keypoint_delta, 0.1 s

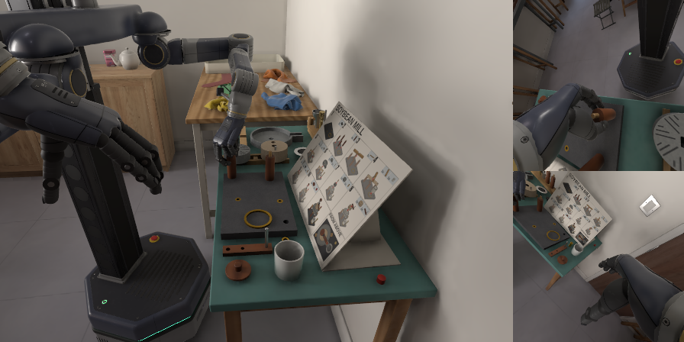R -191 207 317, 0 100 0, 94 0 34, 96, tips 15 -12 123, 21 106 124, 4 106 125, -13 107 122, -28 104 102. L -84 459 863, 20 96 18, 70 -27 66, 23, tips 16 -29 124, 24 -67 125, 6 -68 125, -10 -42 57, -22 -42 51. Base. Camera 1301, 0 51 86, 100 1 0

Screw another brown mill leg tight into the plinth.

R500500500 L493501513512503452519495495t502463482i497519494m500521491r500500500l501501501 B500500500
